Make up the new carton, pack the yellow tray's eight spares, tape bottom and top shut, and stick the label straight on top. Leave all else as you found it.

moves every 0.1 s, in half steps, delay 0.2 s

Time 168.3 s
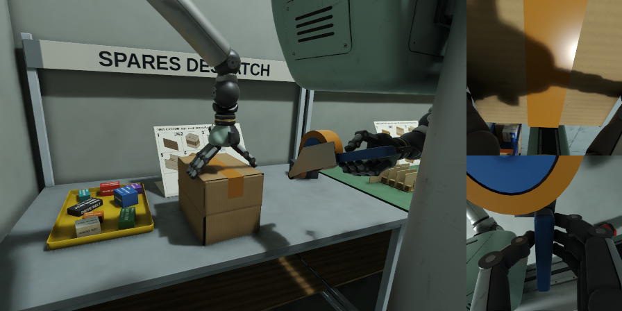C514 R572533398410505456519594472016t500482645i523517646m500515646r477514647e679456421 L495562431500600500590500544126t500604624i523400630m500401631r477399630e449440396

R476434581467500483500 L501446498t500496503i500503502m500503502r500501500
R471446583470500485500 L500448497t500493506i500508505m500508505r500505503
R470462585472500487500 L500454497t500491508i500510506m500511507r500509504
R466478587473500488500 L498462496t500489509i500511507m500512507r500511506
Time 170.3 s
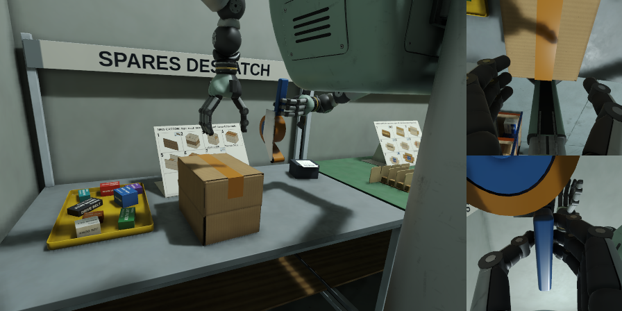C514 R544514487413504450550517415016t500482645i523517646m500515646r477514647e647472453 L495528432500600500589500545090t500560645i523452647m500453647r477452646e447418386

Rm500481491r500489495 L498500499t500489500i500512500m500512500r500512500
L497502500t500489499i500512500m500512500r500512500
R495496496 Lt500489499i500505500m500505500r500510500
Lt500489500i500505500m500505500r500505500
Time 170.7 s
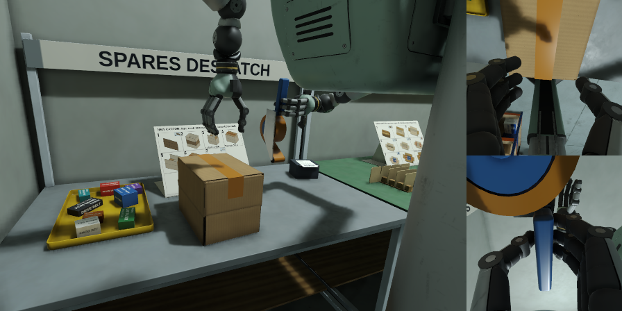C514 R544514487413504451549518415016t500482645i523517646m500515646r477514647e647472453 L495528431500600500589500545065t500549646i523466647m500467647r477466647e447419387

Lt500490500i500504500m500503500r500503500
Lt500489500m500503500r500502500
L500498497i500501500m500501500r500501500
Lt500492499i500505499m500505499r500505499
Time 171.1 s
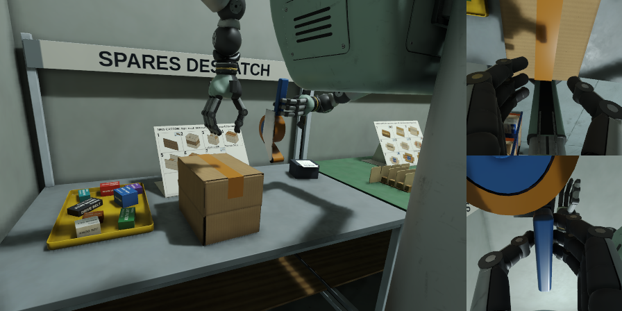C514 R543514487413504451549518415016t500482645i523517646m500515646r477514646e647472453 L495528432500600500589500545047t500538645i523472647m500473647r477473647e447419387

Lt500499500i500501500m500501500r500501500
R510500495499512492500 Lt500497500
R525508492495534478500 Lt500495500i500501500m500501500r500501500
R540512487492550467500 Lt500487497i500506499m500506499r500506499
